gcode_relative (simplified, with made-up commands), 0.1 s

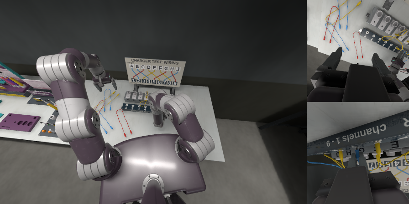R 445 -180 73, 77 -40 -50, 46 89 0, 11. L 519 232 335, 0 0 -100, 0 -100 0, 94. Base. Camera 11 -10 906, 52 -8 -85, -15 -99 0

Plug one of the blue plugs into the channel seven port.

T1 G91 G1 X-0.4 Y-0.9 Z-3.1 A0.0 B0.0 C0.0 S0.2
T2 G91 G1 X-0.3 Y0.3 Z0.1
